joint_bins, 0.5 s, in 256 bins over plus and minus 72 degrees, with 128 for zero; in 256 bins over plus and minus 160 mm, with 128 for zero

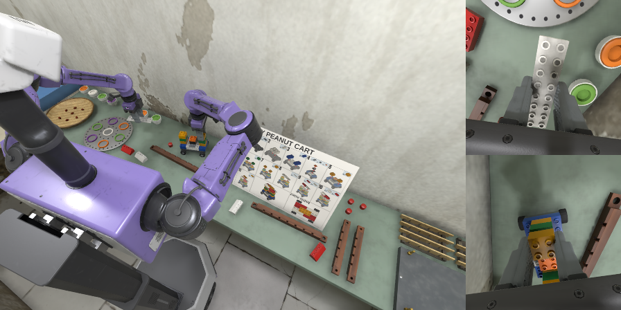R joints 102 15 65 81 -49 -84 -18, 536 -35 115, 0 0 -100, -98 -21 0, 31. L joints 125 43 29 92 -43 -67 -32, 537 321 107, 1 0 -100, 98 21 0, 31. Torso joints 761. Base. Camera -83 -431 896, 57 22 -79, 35 -94 0

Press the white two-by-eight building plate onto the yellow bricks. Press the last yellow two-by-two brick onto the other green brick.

124 127 128 125 125 130 126 0 127 127 129 126 129 128 127 56 128 128 128 128
